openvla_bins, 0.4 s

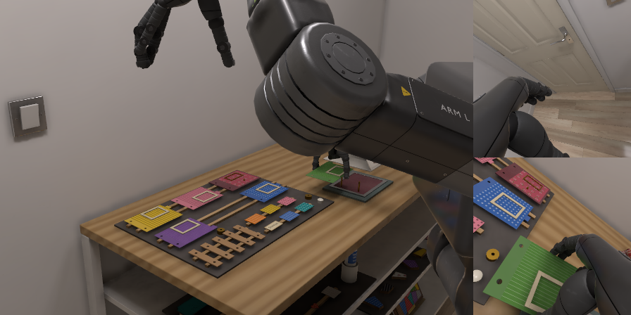R 292 40 1534, -6 95 30, -76 -24 60, 90, tips 15 -7 123, 24 99 125, 6 98 125, -10 42 58, -22 41 53. L -70 -143 710, 0 94 35, 100 3 -8, 96, tips 15 12 123, 21 -106 124, 4 -106 125, -13 -107 122, -28 -104 102. Base. Camera 646, 0 -94 -35

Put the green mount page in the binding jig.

195 125 161 125 129 130 202 128 128 128 128 128 128 128 128 128 128 128 128 128 128 128 128 128 128 128 128 128 255 128 128 128 128 128 128 128 128 128 128 128 128 128 128 128 128 128 128
